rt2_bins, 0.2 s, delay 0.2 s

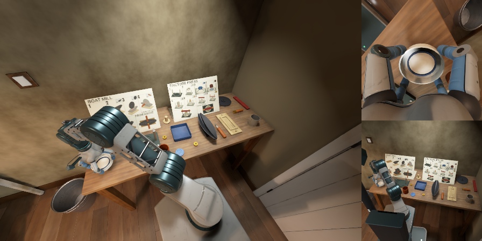R 493 411 49, 0 -1 -100, 100 0 0, 104, tips 0 -61 157, 61 0 157, 0 62 157, -62 0 157. Base. Camera 13 129 714, 63 -30 -72, -42 -91 0

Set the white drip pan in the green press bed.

0 129 123 160 128 128 144 113 128 128 128 128 128 128 128 128 128 128 128 128 128 128 128
